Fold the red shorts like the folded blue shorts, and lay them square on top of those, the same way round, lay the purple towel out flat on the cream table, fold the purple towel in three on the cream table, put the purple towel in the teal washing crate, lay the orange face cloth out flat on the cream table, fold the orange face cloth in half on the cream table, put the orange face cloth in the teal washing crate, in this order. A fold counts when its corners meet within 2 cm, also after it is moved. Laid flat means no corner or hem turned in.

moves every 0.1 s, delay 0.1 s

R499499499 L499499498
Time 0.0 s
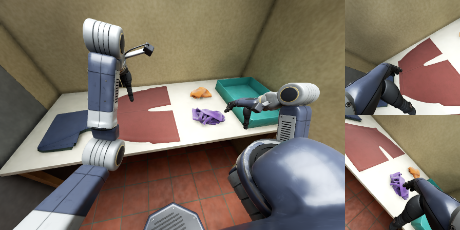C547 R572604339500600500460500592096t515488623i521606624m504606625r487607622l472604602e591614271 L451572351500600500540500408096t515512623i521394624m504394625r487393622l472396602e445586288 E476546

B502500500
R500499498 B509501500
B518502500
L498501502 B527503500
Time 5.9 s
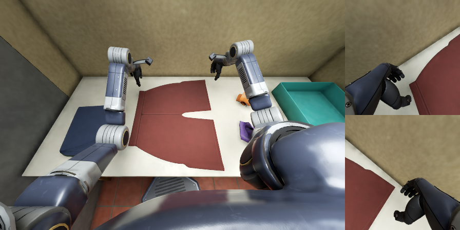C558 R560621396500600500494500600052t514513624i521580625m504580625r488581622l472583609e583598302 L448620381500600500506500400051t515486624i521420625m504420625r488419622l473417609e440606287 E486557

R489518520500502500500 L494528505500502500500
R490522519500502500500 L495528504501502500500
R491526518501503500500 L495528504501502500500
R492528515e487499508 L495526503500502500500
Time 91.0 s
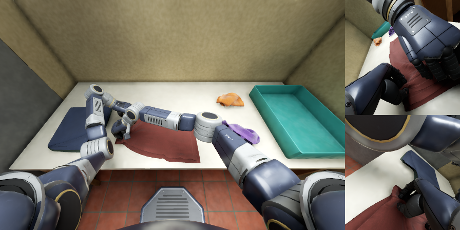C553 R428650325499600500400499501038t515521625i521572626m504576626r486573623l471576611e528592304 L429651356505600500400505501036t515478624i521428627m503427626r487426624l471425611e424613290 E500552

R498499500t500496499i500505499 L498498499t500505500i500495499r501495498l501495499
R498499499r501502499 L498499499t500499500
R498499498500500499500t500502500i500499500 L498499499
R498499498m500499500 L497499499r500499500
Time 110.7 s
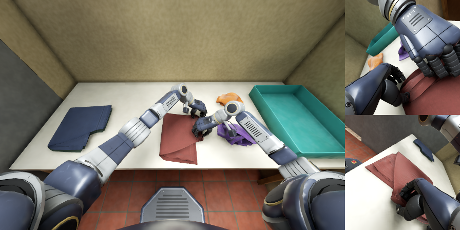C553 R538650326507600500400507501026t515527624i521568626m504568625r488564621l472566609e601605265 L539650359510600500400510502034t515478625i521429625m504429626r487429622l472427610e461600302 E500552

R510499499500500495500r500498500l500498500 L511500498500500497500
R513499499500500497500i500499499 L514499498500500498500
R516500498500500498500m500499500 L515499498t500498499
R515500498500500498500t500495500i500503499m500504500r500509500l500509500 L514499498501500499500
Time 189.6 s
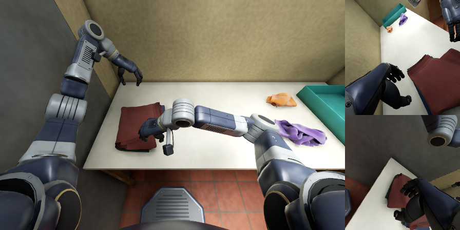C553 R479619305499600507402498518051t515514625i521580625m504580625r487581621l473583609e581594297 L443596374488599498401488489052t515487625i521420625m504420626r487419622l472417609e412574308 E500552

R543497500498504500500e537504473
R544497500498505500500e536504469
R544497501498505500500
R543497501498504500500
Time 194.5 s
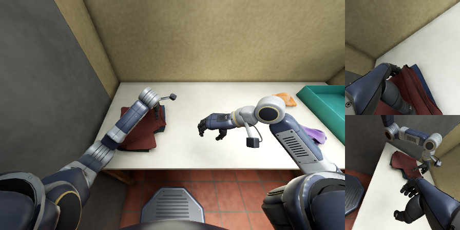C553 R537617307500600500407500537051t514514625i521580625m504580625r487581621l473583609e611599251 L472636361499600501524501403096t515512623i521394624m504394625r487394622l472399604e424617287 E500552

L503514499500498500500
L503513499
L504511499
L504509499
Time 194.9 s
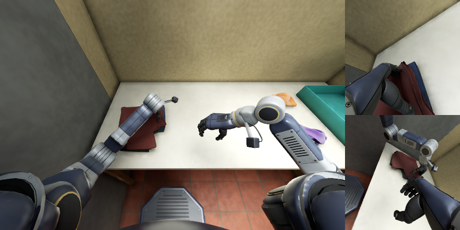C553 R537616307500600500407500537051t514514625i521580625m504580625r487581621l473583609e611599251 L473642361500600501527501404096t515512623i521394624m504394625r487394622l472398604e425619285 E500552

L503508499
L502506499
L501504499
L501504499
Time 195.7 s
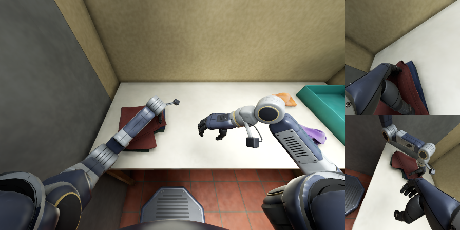C553 R537617307500600500407500537051t514514625i521580625m504580625r487581621l473583609e611599251 L474645361499600502528502404096t514513622i521394624m503394625r487394622l472398604e426619285 E500552

hold
Lt504499500
Lt504498501m502500501
Lt504497501i500502501
Lt504496501i500503501
Lt504496501i500505501
Li500506502
Li500506502
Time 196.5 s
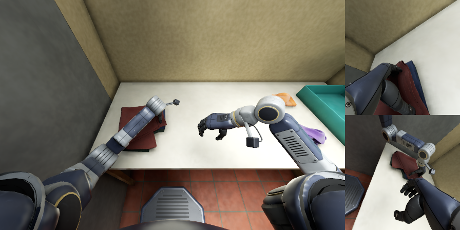C553 R537616307500600500407500537051t514514625i521580625m504580625r487581621l473583609e611599251 L474645361499600502528502404096t515511622i521397624m504393626r487394622l472398603e426619285 E500552

Li500506502
Li500506501l500498499
Li500506501
hold
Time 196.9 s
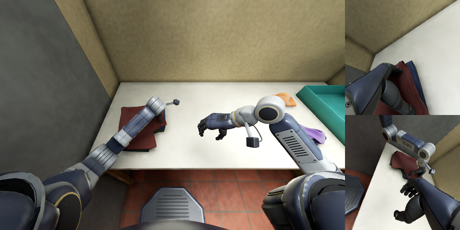C553 R537617307500600500407500537051t514514625i521580625m504580625r487581621l473583609e611599251 L474645361499600502528502404096t516511622i521400625m504394626r487394622l472396602e426619285 E500552

Li500505502
Li500506502m501500500
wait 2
Li500504501
Li500503500
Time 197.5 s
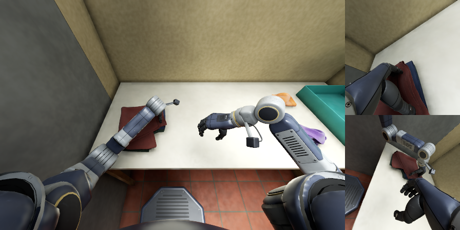C553 R537616307500600500407500537051t514514625i521580625m504580625r487581621l473583609e611599251 L474645361499600502528502404096t516511623i521401626m504394626r487394622l472396602e426619285 E500552

Lm501500499
Li501502500
Lt502497501
Li501503501
Li500504501m500500501
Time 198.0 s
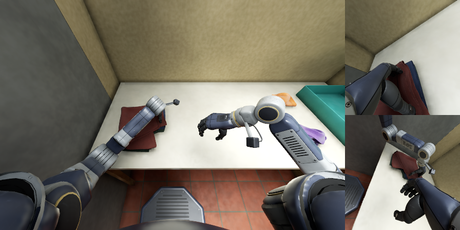C553 R537616307500600500407500537051t514514625i521580625m504580625r487581621l473583609e611599251 L475645361500600502527502404096t516510623i521401626m504394625r487394622l472396602e426619285 E500552

Li500505501
Lt501497500
Li500505501
Li500506501
Lt501497501
Li500507501
hold
Li500507502
Lt501497501i500507502
Lt501498501i501506502
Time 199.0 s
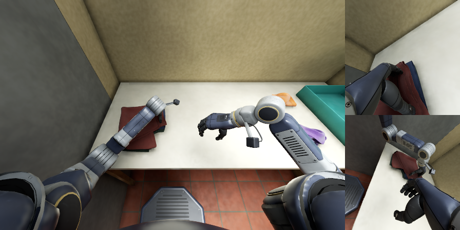C553 R537616307500600500407500537051t514514625i521580625m504580625r487581621l473583609e611599251 L475645361500600502528502404096t516510623i521403626m504394625r487394622l472396602e426619285 E500552

L500504498t501498500
L500504498499501500500
L501504498i500505501
L502504498498502500500i500504501
L503504498i501503500
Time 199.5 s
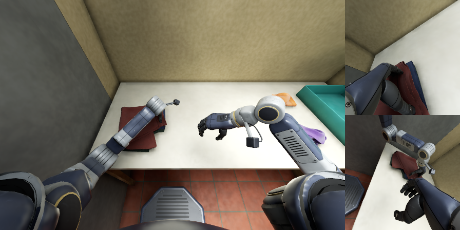C553 R537616307500600500407500537051t514514625i521580625m504580625r487581621l473583609e611599251 L475645361499600502526502404096t516509622i520403627m504394625r487394622l472396602e426619285 E500552

L503504498499503500500i501502500
L504504499499504499500i502501500
L505503499499504499500
L506503499499504500500
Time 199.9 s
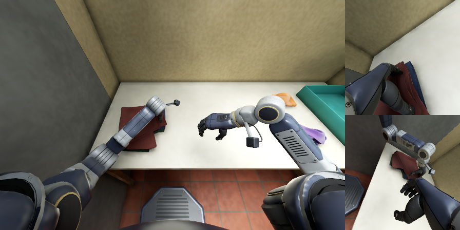C553 R537616307500600500407500537051t514514625i521580625m504580625r487581621l473583609e611599251 L476645361499600502523502403096t515509622i520402626m504394625r487394622l472396602e426619285 E500552

L506503499499504500500
L505503499499504499500
L505503498499503499500
L504503498499503500500t503499501m501500500
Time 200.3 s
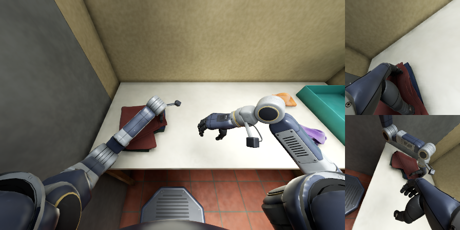C553 R537616307500600500407500537051t514514625i521580625m504580625r487581621l473583609e611599251 L478645361500600502518502402096t514509622i521401626m504393625r487394622l472396602e426619285 E500552

L504503498
L503503498499502499500
Lt503500500
Lt504500500
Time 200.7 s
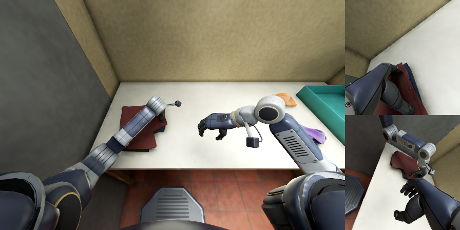C553 R537616307500600500407500537051t514514625i521580625m504580625r487581621l473583609e611599251 L478645361500600502516502401096t515508623i521402626m504393625r487394622l472396602e426619285 E500552

hold
Lm502501500
Li501503500
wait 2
Li500503501
Li499504501
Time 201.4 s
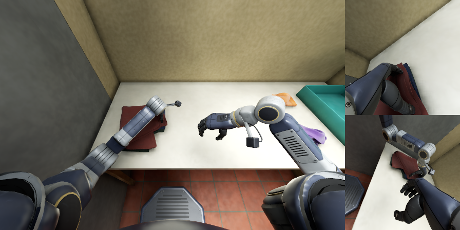C553 R537616307500600500407500537051t514514625i521580625m504580625r487581621l473583609e611599251 L478645361500600502516502401096t516509623i521403626m504393625r487394622l472396602e426619285 E500552

hold
Lm501501501
hold
Li500504501
hold
Li500504501m501502500
hold
L501503498i499504501
Lm500501501
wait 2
Li500503500
Li500502500m501501500
hold
Li500501500
hold
Li501502501
hold
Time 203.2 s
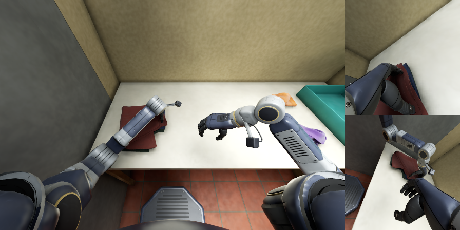C553 R537616307500600500407500537051t514514625i521580625m504580625r487581621l473583609e611599251 L479645361500600502516502401095t516509623i520403626m504393625r487394622l472396602e426619285 E500552

hold
Lm501501500
Li500501500
Li501500500
Li500499500
hold
Li500499500m501502501
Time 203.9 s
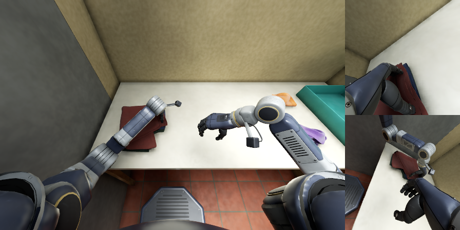C553 R537616307500600500407500537051t514514625i521580625m504580625r487581621l473583609e611599251 L479645361500600502516502401095t516509623i521403627m504393625r487394622l472396602e426619285 E500552

Li501498499
Li501496499
Li501495498
hold
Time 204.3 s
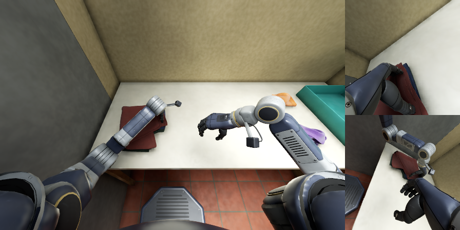C553 R537616307500600500407500537051t514514625i521580625m504580625r487581621l473583609e611599251 L479645361500600502516502401096t516509623i521401626m504393625r487394622l472396602e426619285 E500552

Li500497498
L500501498
L501498498i500499500
L501494499
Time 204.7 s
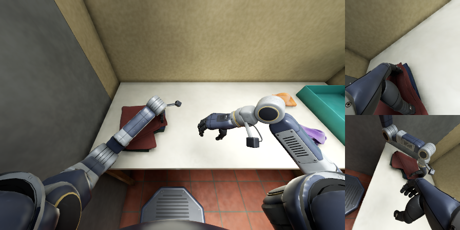C553 R537616307500600500407500537051t514514625i521580625m504580625r487581621l473583609e611599251 L479644361500600501516501401096t517508623i521398624m504393625r487394622l472396602e426619285 E500552

L500488498i500498500
L501481495t500501500i500497500m501501500e498493508
L502477493t498503500m500499499
L503477491t497503500m499499499
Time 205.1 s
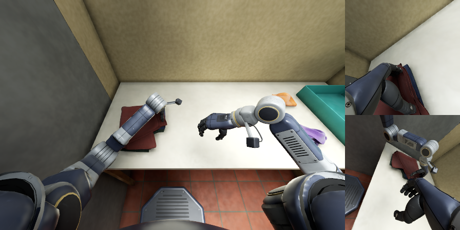C553 R537616307500600500407500537051t514514625i521580625m504580625r487581621l473583609e611599251 L479638360500600501516501401096t518509623i521395624m505395626r487394622l472396602e426617288 E500552

L504479490t498503500i500499500
L504483492t499501500m499499500
L502488494
L500494496
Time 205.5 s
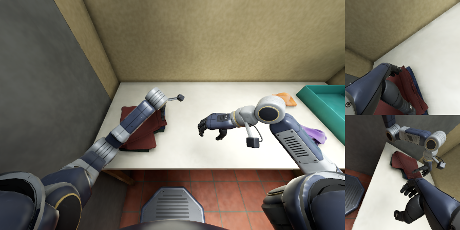C553 R537616307500600500407500537051t514514625i521580625m504580625r487581621l473583609e611599251 L481630356500600501516501401096t516512623i522394624m504394625r487394622l472396602e427615290 E500552

hold
hold
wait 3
L498500500
hold
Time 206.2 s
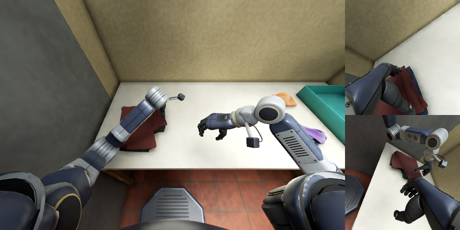C553 R537616307500600500407500537051t514514625i521580625m504580625r487581621l473583609e611599251 L481629356500600501516501401096t516512623i521395624m504393625r487394622l472396602e427615290 E500552

hold
L499500499
L498502500
L496504501500499500500
L494506502500498500500
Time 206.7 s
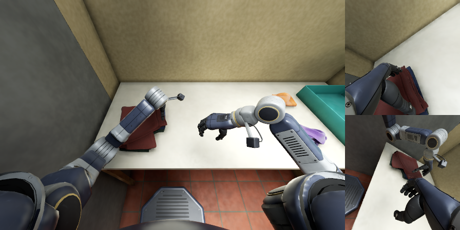C553 R537616307500600500407500537051t514514625i521580625m504580625r487581621l473583609e611599251 L480630356500600501516501401096t516512623i521395624m504393625r487394622l472396602e426615290 E500552

L493508503500497500500
L492511504500497500500
L492513504500496500500
L493514504500495500500
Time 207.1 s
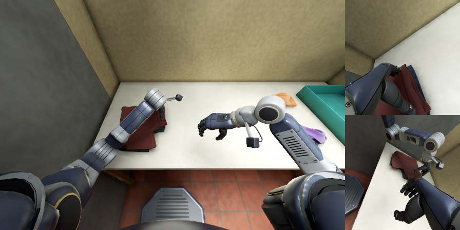C553 R537616307500600500407500537051t514514625i521580625m504580625r487581621l473583609e611599251 L477635358500600500520500402096t516512623i521395624m504393625r487394622l472396602e426617288 E500552

L494514503500495500500
L496514502500496500500
L498512501501497500500e499502498
L500512499
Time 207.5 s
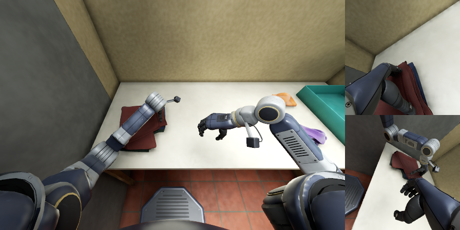C553 R537616307500600500407500537051t514514625i521580625m504580625r487581621l473583609e611599251 L475641360500600500527500404096t516512623i521395624m504393625r487394622l472396602e426618286 E500552

L502511499500499500500
L503508499
L504505499500501500500
L504503499500502500500
